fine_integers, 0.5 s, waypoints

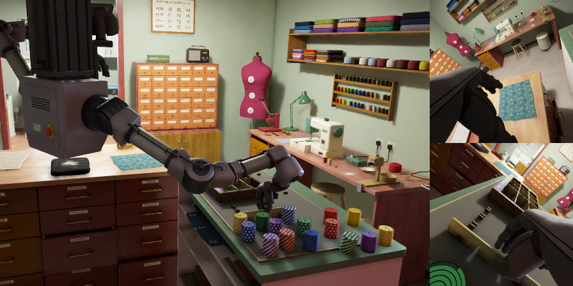R 457 -565 951, 3 7 -100, 43 90 8, 18, tips 15 30 124, 22 63 125, 5 64 125, -11 40 66, -27 38 59. L 416 414 1378, 0 0 -100, -100 0 0, 96, tips 15 12 123, 26 -105 124, 5 -106 125, -16 -106 122, -40 -102 103. Base. Camera -741 -1307 1545, 75 62 -24, 64 -77 3
45703,-56549,95099,6889,30488,1245,1820,1481,3019,12410,2189,6313,12521,500,6366,12498,-1131,4018,6606,-2707,3773,5918,41589,41407,137793,-22214,22212,-2,9600,1502,1197,12309,2592,-10542,12444,500,-10618,12530,-1611,-10632,12169,-3972,-10202,10319,0,0,0

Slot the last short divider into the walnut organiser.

45753,-56623,93701,6763,30547,1230,312,1485,3763,12412,2148,5375,12532,500,5501,12507,-1154,4033,6544,-2735,3767,5927,41588,41406,137716,-22217,22218,-4,9600,1502,1195,12310,2592,-10541,12444,500,-10617,12530,-1611,-10632,12169,-3972,-10201,10319,-11,-47,5
